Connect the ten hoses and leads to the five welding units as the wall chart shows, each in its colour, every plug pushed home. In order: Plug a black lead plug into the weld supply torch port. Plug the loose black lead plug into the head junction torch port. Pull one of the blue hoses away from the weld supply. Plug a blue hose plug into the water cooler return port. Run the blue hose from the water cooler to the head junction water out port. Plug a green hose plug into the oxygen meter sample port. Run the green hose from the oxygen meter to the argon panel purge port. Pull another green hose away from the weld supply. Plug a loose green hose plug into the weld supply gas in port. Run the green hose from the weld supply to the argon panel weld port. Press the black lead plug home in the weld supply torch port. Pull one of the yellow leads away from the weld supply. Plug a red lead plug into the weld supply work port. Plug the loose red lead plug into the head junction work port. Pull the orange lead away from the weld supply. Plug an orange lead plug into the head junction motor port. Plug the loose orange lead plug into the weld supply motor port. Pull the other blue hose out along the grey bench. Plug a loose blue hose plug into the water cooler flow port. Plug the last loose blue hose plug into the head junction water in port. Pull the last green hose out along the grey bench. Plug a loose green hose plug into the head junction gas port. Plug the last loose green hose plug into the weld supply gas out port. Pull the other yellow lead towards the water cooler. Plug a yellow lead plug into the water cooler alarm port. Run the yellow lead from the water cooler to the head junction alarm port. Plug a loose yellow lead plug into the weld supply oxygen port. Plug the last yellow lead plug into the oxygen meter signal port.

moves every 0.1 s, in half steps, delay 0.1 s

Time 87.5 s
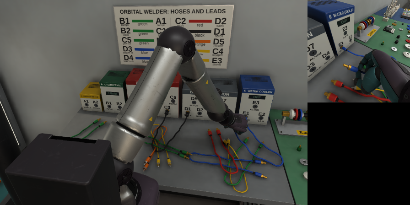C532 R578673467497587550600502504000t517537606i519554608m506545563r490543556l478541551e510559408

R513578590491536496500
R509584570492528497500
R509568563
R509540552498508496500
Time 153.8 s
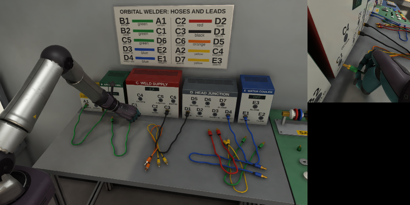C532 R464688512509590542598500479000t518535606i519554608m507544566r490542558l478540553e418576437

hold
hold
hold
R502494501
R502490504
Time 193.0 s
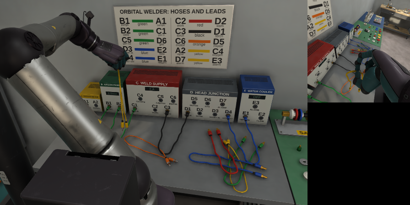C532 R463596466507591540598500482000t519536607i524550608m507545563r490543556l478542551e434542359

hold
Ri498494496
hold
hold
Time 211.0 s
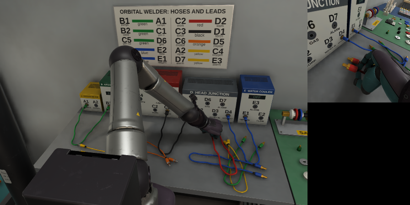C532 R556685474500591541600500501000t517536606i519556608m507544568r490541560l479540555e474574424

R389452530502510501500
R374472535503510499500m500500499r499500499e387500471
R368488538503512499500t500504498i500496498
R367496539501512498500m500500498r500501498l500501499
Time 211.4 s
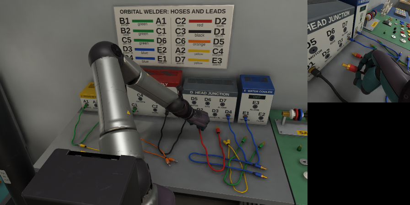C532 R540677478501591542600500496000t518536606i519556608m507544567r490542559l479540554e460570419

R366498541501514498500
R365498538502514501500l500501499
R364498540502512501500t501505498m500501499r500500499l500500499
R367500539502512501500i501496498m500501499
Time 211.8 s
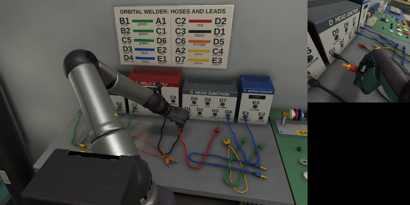C532 R519676485505591542599500489000t517536606i519555608m507544565r490542558l478541553e442574414

R369510546502510501500m500501499r499501499l500500499
R379522553500510500500m500500499e453550495
R409546562500508500500i501495498r500501499e475568520
R441564571500508500500m500500499e496584538
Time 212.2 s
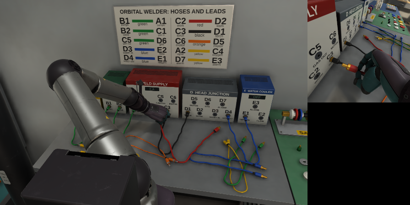C532 R498678492508590543598500482000t518537606i519555608m507545564r490543557l478541551e431580411

R474560569t501506497i501495497e515578546
R494540563502502501500i501494497e524560540
R501518542e521534526
hold
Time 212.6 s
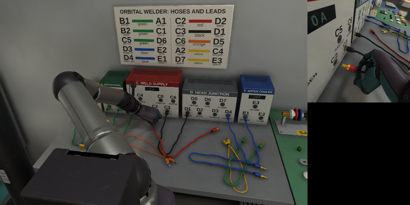C532 R490687504509590542598500479000t518537606i519555608m507545563r490543556l478541551e432591417

hold
R503500499t500504498i500497498
Rm500499501r500499501l501500501
Rm500499502
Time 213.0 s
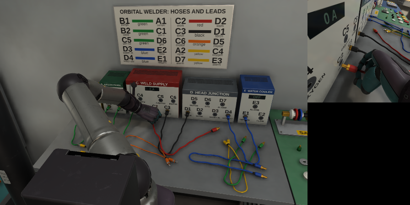C532 R490688507509590543598500479000t518536606i519555608m507545563r490543556l478541551e433593418

Rr500499502
Rm500500502l500500501
hold
R504498498
hold
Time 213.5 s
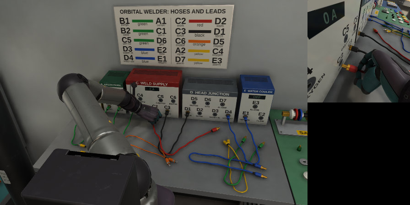C532 R491688507509590543598500479000t517537606i519555608m507544565r490542558l478541553e434593419

hold
R508496498
R513494499
R513494499
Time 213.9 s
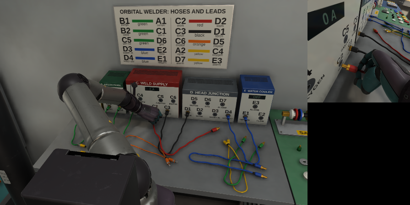C532 R491688507509590543598500479000t517537606i519555608m507544566r490542558l478541553e434593419

hold
hold
hold
R500498500
hold
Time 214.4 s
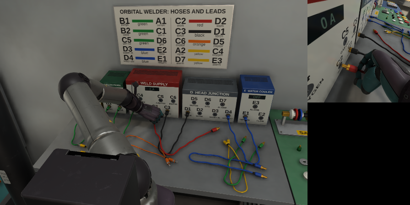C532 R493687507509590543598500479000t517537606i519555608m507544566r490542558l478541553e434593419

R501498506
R502498508
R500494512
R495488511
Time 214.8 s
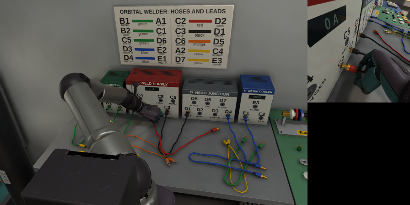C532 R492687508509590543598500479000t517537606i519555608m507544566r490542558l478541553e435593419

R495486511
R496486517
Ri500495498
R500492512t502505498m500500499r500500499l501500499
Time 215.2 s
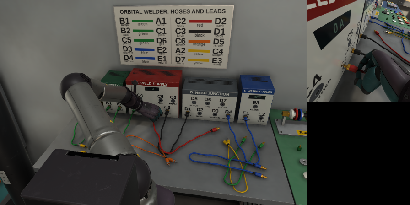C532 R492686510509590542598500479000t517537606i519556608m507544566r490542558l478541553e435593420

Rt501506497i501493497m500500498r500501498
Rt502507497m500501498l500500499
Ri502492496
Rm500500499
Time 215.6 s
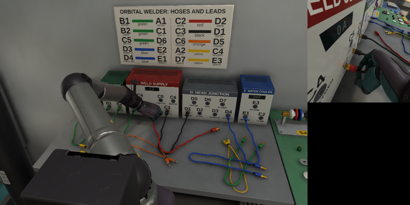C532 R492686510509590542598500479000t517537606i519556608m507545563r490543557l478541552e436594420

Rt502509495i502490494
R499494509t503515491i503485490m500500501
R500492512t503518489i503482488m500500501
R499492516m499500500
R500492519i504482488m500500499
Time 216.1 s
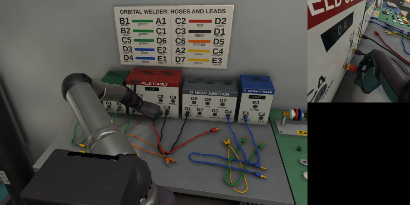C532 R492686510509590542598500478000t516539605i519556608m507545564r490543557l478541552e436594420

R497490522r499500499l500501499
R498490525
R499490528
R502492523
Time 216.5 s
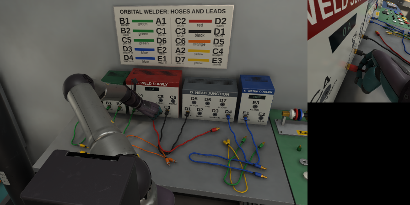C532 R492686512509590542598500478000t516540605i518556608m507545563r489543556l478542551e437595421

hold
R501490520
R503492509
R506494499
R503494495
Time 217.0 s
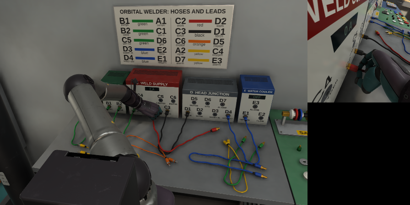C532 R491686512510590542598500478000t516540605i518556609m507545563r489543556l478542551e437595421

R503494492
hold
hold
hold
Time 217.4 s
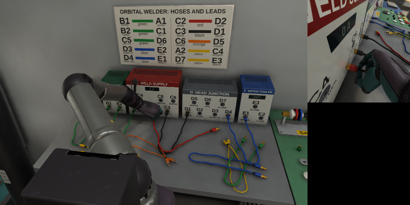C532 R492686512509590543598500479000t516540605i518556608m507545563r489543556l478542551e436594421

hold
R501496498t503514492i503484489m500500501r500500501l501499501
R503496499t502506497i502492494m500499505r501498503
Rt501495502i499503498m500498508r500499505l501497505
Rt501492503i499507499m500500506r500499505l501498508
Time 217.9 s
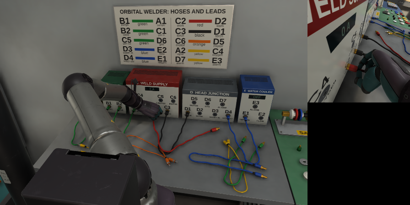C532 R492686511509590542598500479000t517539605i519556609m507544566r490542558l478541552e436594421

R502498501t501491503i499507499m499500506r500499504
Rt501495500r500500502
R501500498t500499499i500501500m500500502r500500502
Rm500500501r500500502
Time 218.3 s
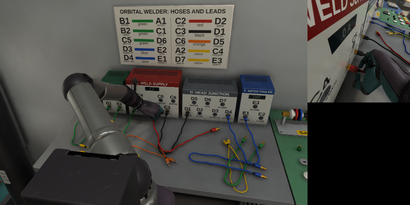C532 R492685512509590543598500479008t518531607i518564607m506543573r490541563l479539559e437594421

R502494497m500500501r500500502
R505474489500502500500r500500502
R509452475500506500500r500499501
R529442438503518499500r500499501
R553446405503532499500
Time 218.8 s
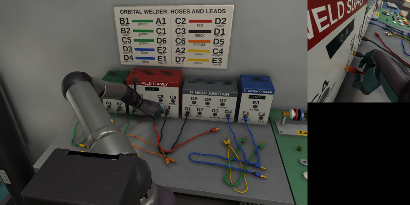C532 R492682511509590542598500478007t518531607i518563608m506543574r490541566l479539559e436592420

R592462396504546498500
R626476406504556498500
R651488422504564498500
R661494436504568498500
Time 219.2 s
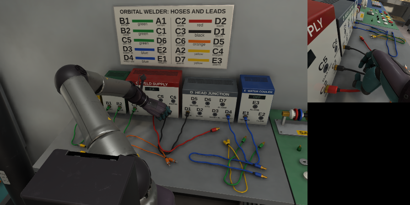C532 R505675496519589541591500458007t518531607i518563608m506543574r490540566l479539559e435585416

R665496441504568498500
R666500444502566497500
R661514448502562497500
R648532453502554497500
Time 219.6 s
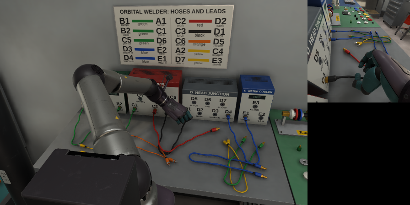C532 R531675487534588533569500428007t518531607i518563608m506543574r490540566l479539559e447589424

R614544465502538497500
R579548475501524498500
R543534485
R520520492
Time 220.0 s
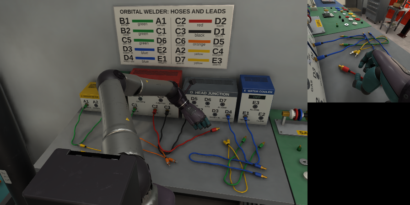C532 R552681480543587524549500413007t518531607i518563608m506543574r490540566l479539559e462598431

hold
hold
hold
hold
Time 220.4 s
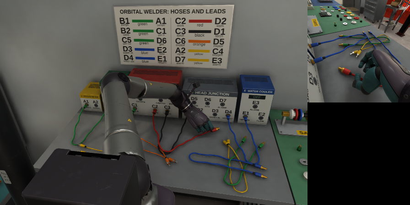C532 R554683480544587523547500412007t518531607i518563608m506543574r490540566l479539559e464600432

R511510505500506500500t500501499i500499500
R522522510501512498500t500504498i500496499m500500498r500501498l500500498
R531538515500516500500t500501500i500499500m500501500r500501500l500499500
R532546514500516500500t500499501m500500501r500500501l500500501
R522546510
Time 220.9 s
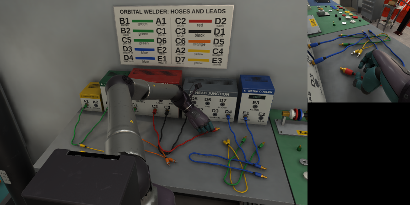C532 R557686481545587521543500410004t518534605i518561607m506543573r490541565l479539559e468604433

R512542503
R504528501
hold
hold
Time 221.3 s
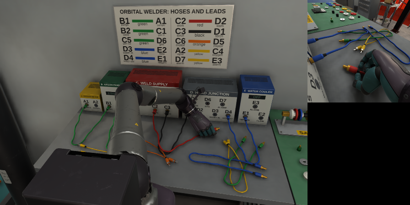C532 R560693482546587519539500408006t518532607i518562608m506543574r490540567l479539560e474611435

R501502498t500505500i500495501
hold
Ri501495500
Rt500497499i501494499
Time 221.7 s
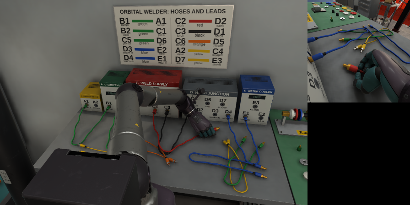C532 R560694483546587519539500408001t518535607i518559609m506543574r490540566l479539560e474612435

Rt500498499i500498499r500500499
Rt500502498i500496497m500500498r500500498l500500498
R501498498t500503499i500498498m500500497r500500497l501500497
R501492498m500500497r500500497
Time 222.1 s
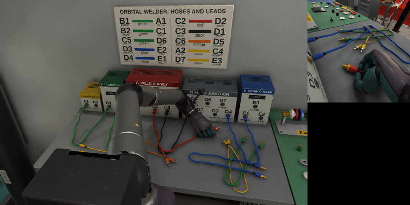C532 R560694482546587519539500408001t517533606i519556608m506543574r490540566l478539559e474612435

R501484498m500500497r500500497l501500497
R501468498m500500497
R501458498i500498499r500501498l500501498
R501464498
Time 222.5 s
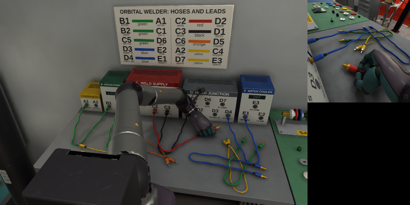C532 R560692482546587519539500408000t517535606i519556607m506543570r490540562l479539556e474611435

R499478497
Rt500502499
hold
hold
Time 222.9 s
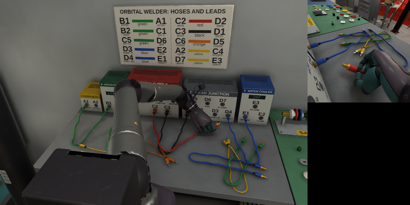C532 R560688483546587519539500408000t517535606i519555607m506543569r490541561l479540555e473608434

hold
R492484495502482501500i500497499m500501499
R482470491501460503500t501503499r500501499
R469456489498432503500m500500498l500500499e420404472
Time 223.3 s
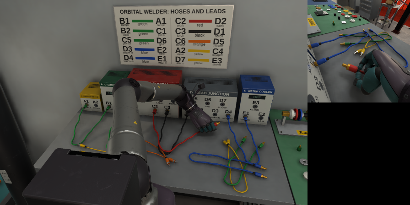C532 R559687483545587521543500410000t517535606i519555607m506544568r490541561l479540555e472607434

R459456490497414505500i501497499r500501498
R454472501495402504500t501504498i501496498m500500498l500501498
R454494515493398503500t501505498i501495498m500501498r499501498
R461522534493404503500t501506498m500501498r499501498l500501498
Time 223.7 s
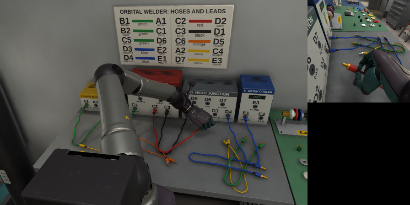C532 R552681483528588537579500439000t518535606i519554607m506544566r490542559l478541553e460591429

R468538549494418501500t501507497i501494497m500501498r500501498
R483538556497446501500i501493497
R495526554499470502500t500507497m500500499r500500499l500500499
R503514540m500500499
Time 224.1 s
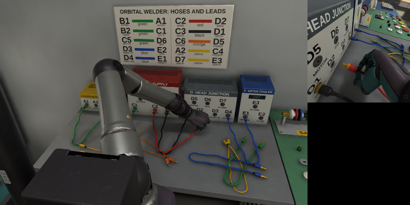C532 R547686490511590542597500476000t518535606i519554608m506545564r490543557l478542552e461586427

Ri501494497
Rt501506497i501495497
hold
hold
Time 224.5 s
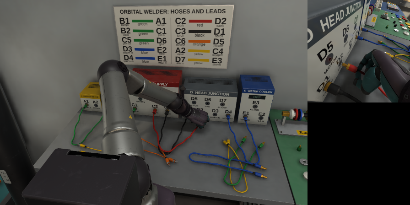C532 R547688494509590543598500479000t518535606i519554608m506545563r490543556l478542551e464588429

R500494500
R499490502t500505498i501496498
R499488502t500504498m500500501r500500501l501500501
Rm500499502
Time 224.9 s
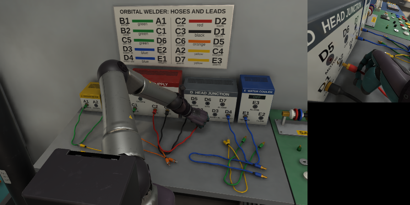C532 R547687495509590543598500479000t518535606i519554608m506545563r490543556l478542551e464587429

Ri500497498r500499502l501499502
Rm500500502
hold
hold
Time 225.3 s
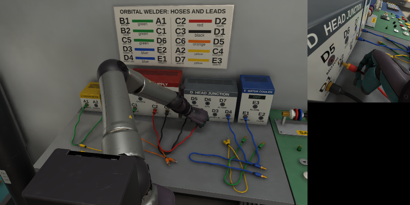C532 R547686495509590543598500479000t518535606i519554608m506545565r490542559l479541553e463587428

R500500500
hold
R499500504
R502498508
R503494509
R506492509
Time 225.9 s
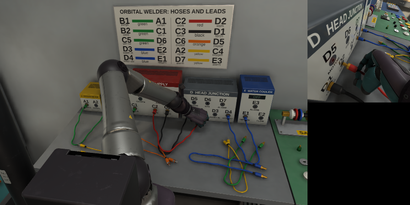C532 R547686496509590543598500479000t518535606i519554608m506545566r490542559l479541553e464587429

R505490511
R506490513
R505492515t501505498i501496498
Rt501506498i501495498m500500499r500501499l500501499
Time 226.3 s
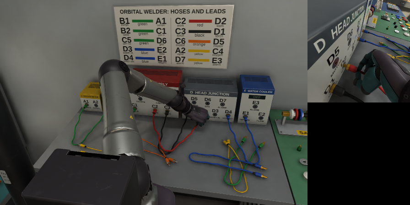C532 R548686497509590542598500479000t517535606i519554608m506545566r490542559l479541553e465587429

Rt501506497i501494497m500500498r500501498
Rt501507497i501493497l500501499
Rt501508496i501493496l500500499
Ri502492496m500500499r500500499
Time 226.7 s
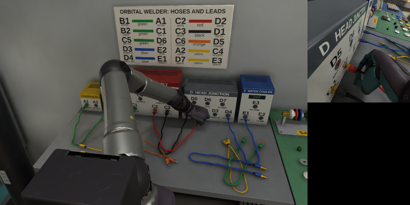C532 R548685498509590542598500479000t517536606i519554608m507545564r490543557l478542552e465588429

Rt501510495i502491495
R500494507t502515491i503486491m500500501
R500492512t502518489i503483488m500500501
R499492516t502518489m500501500
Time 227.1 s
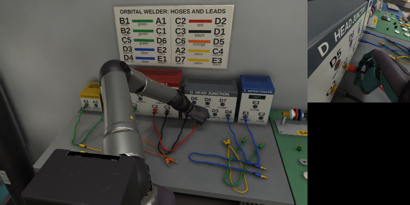C532 R548685498509590542598500479000t518536606i520554608m507545563r490543556l478541551e465588429

R501492517m500500499
R500492522
R499492523
R500492526503498499500
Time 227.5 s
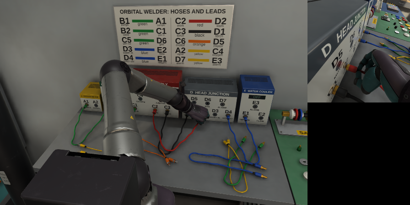C532 R548685498509590542598500478000t517537606i519554607m507545563r490543556l478541551e466588429

R501492524
hold
R498490521
R501492510
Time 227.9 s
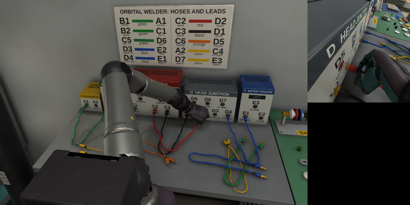C532 R548685499510590542598500478000t517537606i519554608m507545563r490543556l478541551e466589429

R502494501
R502496497
R502496494
hold
